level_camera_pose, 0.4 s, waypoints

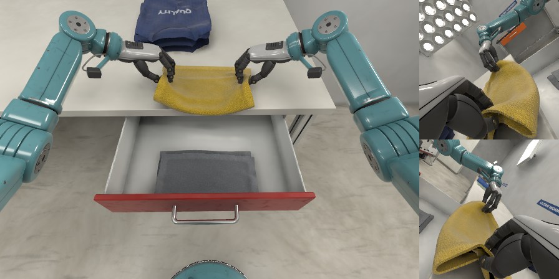R 106 386 464, -33 94 4, -91 -32 27, 5, tips 16 41 123, 20 61 125, 4 62 124. L -131 385 468, 33 94 5, -90 33 -29, 5, tips 15 -41 122, 20 -61 125, 4 -61 124. Base. Head 0 56. Camera 1239, 0 83 56, 100 0 0
R526596366467594504409468527005t500500500i500500500m500500500 L467596367533594505410533471005t500500500i500500500m500500500 B500500500 E500500

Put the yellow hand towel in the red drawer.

R526598366464593505411464527000t500509497i500491497m500497499 L467598367536593506411536472000t501492497i500509497m500502499 E500499
